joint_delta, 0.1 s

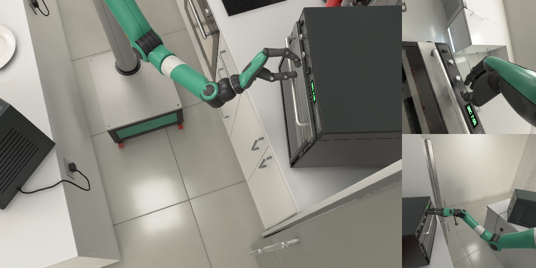R joints -25 32 80 110 -55 -124, 660 506 365, 47 88 -2, -52 29 80, 20, tips 21 39 153, 34 81 156, 10 77 155. Camera 1123 34 1380, -32 12 -94, 32 95 1

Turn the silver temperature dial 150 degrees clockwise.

R499491537468450485504t500497500i500500499m500503500
